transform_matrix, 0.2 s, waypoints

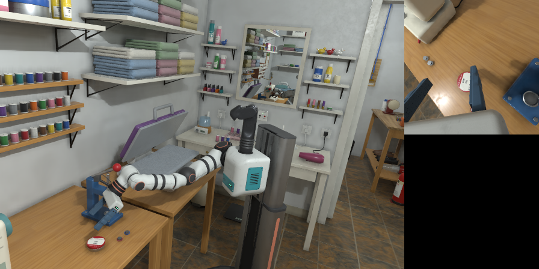R 717 -17 132, 71 10 -69, 14 -99 0, 96. Camera 725 1042 810, -38 -88 -30, -93 37 9
matrix: 0.687 0.143 0.713 0.717 0.101 -0.990 0.101 -0.017 0.720 0.002 -0.694 0.132; gripper: 0.096

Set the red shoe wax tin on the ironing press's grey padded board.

matrix: 0.687 0.143 0.712 0.717 0.101 -0.990 0.102 -0.017 0.720 0.002 -0.694 0.109
